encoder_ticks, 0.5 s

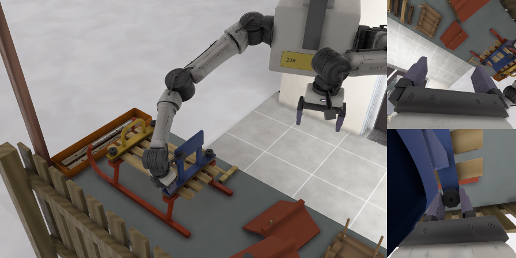R joints 62 40 -79 48 -93 84 30, 580 -416 205, -25 11 -96, 40 92 0, 32. L joints 110 16 -95 70 108 -97 54, 599 63 625, 0 0 -100, 0 -100 0, 94. Torso joints 523. Base. Camera 1547 21 1298, -75 -26 -62, -31 95 -2
2757,2499,1152,2596,990,3009,2393,32,3303,2228,967,2841,3279,941,2665,94,523,0,0,2048

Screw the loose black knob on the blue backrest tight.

2690,2593,1229,2722,1046,2867,3052,23,3303,2228,967,2840,3279,941,2665,94,523,0,0,2048
